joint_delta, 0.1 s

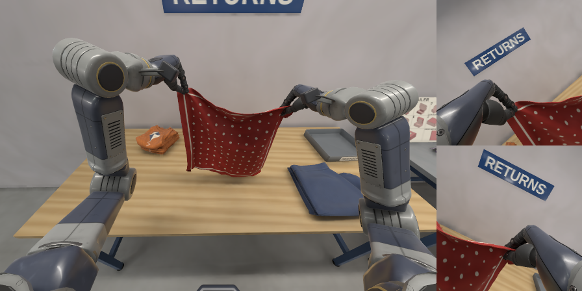R joints 44 70 -33 109 48 -86 32, 557 -218 1239, 48 25 -84, 87 -1 50, 0, tips 15 44 125, 25 50 126, 6 49 125, -10 43 56, -22 41 51. L joints 14 76 -19 103 31 -96 20, 562 102 1312, 55 -24 -80, -78 20 -59, 0, tips 13 -41 124, 23 -43 123, 9 -53 126, -10 -43 56, -22 -42 51. Torso joints 594. Base. Head 0 40. Camera 119 -1 1465, 76 0 -65, 0 -100 0

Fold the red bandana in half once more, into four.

R502539511489520497457500t506543475i491477488m497480486r500500500l501500500 L516477502521498487500500t504480492i497505497m497512494r500500500l500500499 B500500500
